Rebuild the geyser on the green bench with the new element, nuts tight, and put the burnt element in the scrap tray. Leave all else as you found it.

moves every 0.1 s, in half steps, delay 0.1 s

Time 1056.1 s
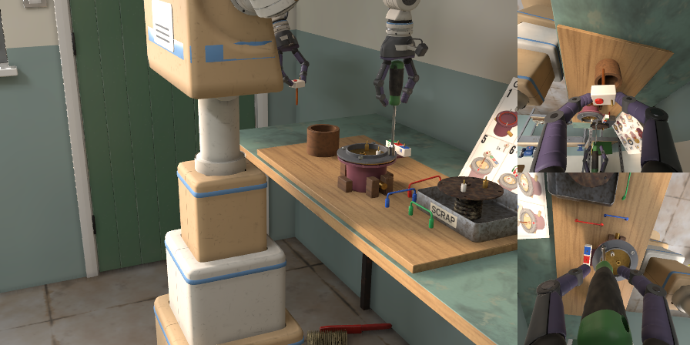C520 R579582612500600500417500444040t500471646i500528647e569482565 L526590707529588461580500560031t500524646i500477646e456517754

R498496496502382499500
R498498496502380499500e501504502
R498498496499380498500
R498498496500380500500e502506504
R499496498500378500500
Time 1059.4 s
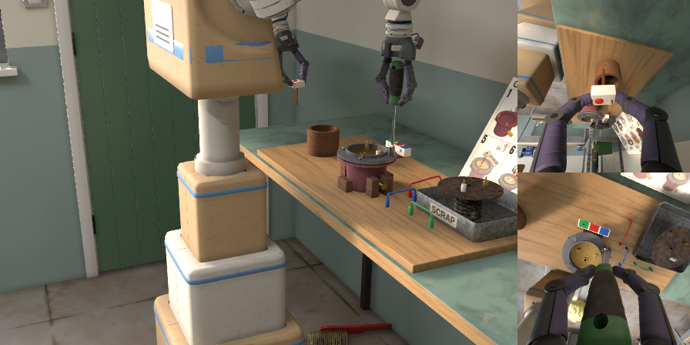C520 R579582612500600500562500421020t500482646i500519646e570484564 L526590707529588461580500560031t500524646i500477646e456518754

R498504496500534500500
R498504496500532500500
R498504496500522500500
hold
hold
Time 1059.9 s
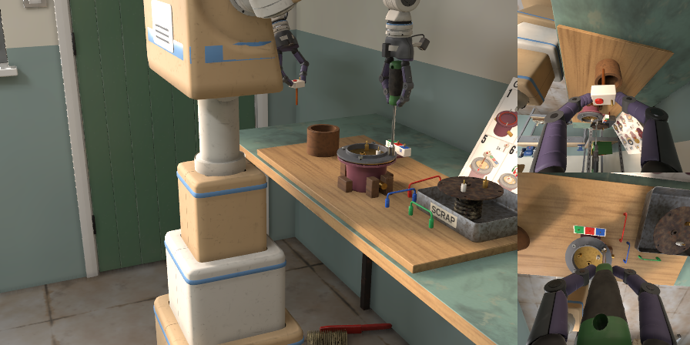C520 R579583612500600500541500409020t500482646i500519646e570486564 L526590707529588461580500560031t500524646i500477646e456518754

R498502496500524500500
R498500496500550500500
R498500495500562500500
R498500495500562500500
R498500495500562500500
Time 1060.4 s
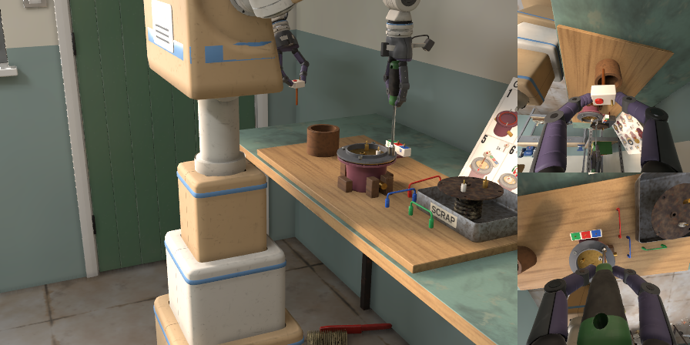C520 R579583612500600500515500401020t500482646i500519646e571487563 L526590707529588461580500560031t500524646i500477646e456518754

R498500496500564500500e503506501
R498500496500564500500
R496500495500562500500
R496500495500562500500
R497500497500562500500
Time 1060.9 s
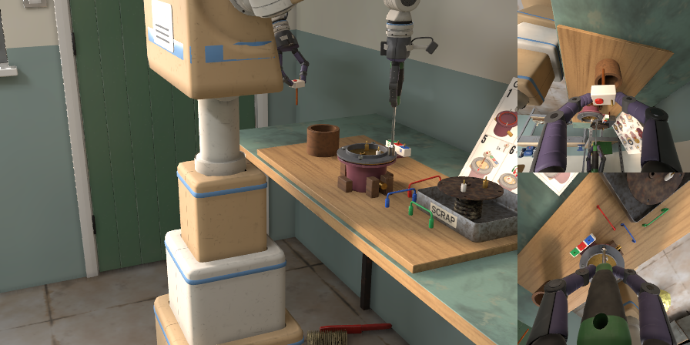C520 R579583612500600500461500408020t500482646i500519646e572489562 L526590707529588461580500560031t500524646i500477646e456518754

R498500496500564500500
R498500496500562500500
R498500495500562500500
R496500495500562500500
R496500495500562500500
